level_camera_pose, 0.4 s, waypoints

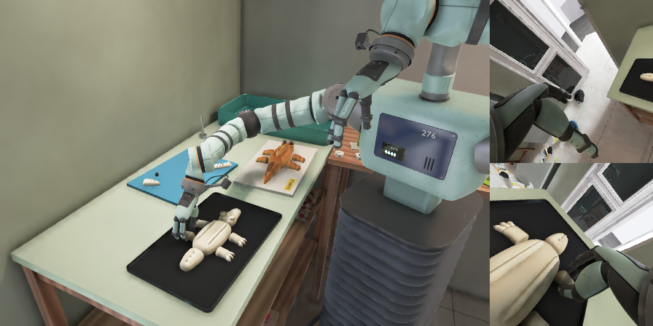R -141 588 692, 0 100 0, -47 0 -88, 17, tips 13 23 104, 17 52 105, 3 53 105. L 176 208 502, 0 100 0, 74 0 67, 81, tips 13 10 103, 18 -89 104, 3 -90 105. Base. Camera 1474, 1 47 88, 100 -2 0
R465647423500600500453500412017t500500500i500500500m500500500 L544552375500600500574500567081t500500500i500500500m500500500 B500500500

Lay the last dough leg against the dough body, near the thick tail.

R465650423500600500453500412002t500505499i501497499m500499500 L544552376
